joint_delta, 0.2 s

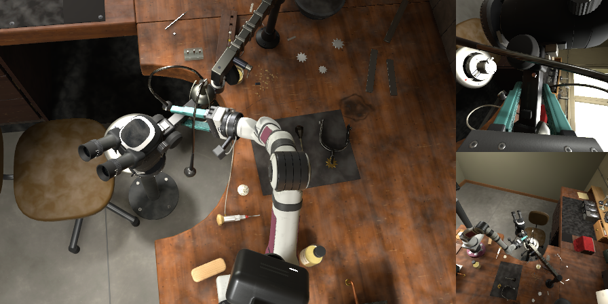R joints 5 37 113 -63 -72 152, 472 167 1095, 42 83 -37, 32 24 92, 38. Camera -22 175 2221, 32 -10 -94, -13 -99 6

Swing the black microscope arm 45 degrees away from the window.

R520514464425454536490
